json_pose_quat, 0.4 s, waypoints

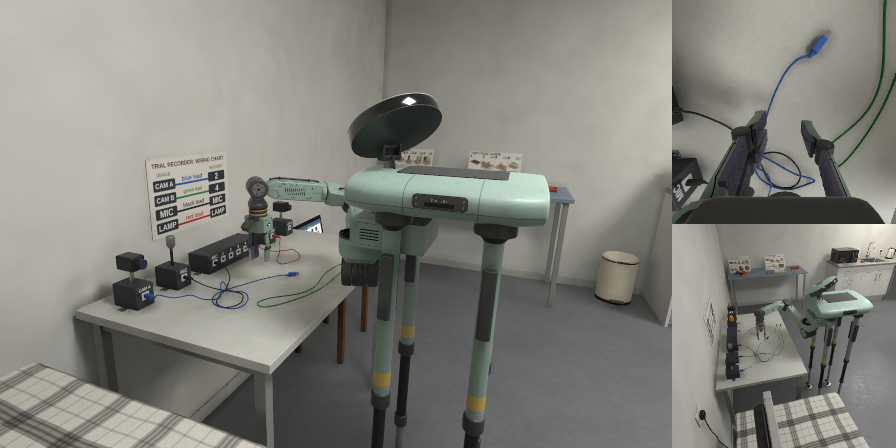R 639 -98 110, 1 -5 -100, -100 5 -1, 44. Base. Camera -160 1100 598, 38 -89 -25, -92 -40 2
{"arm": {"position": [0.639, -0.098, 0.110], "rotation": [0.016, 0.687, -0.726, 0.022], "gripper": 0.044}, "base": [0.000, 0.000, 0.000]}

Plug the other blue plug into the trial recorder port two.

{"arm": {"position": [0.588, -0.196, 0.099], "rotation": [0.002, 0.481, -0.877, 0.002], "gripper": 0.049}}
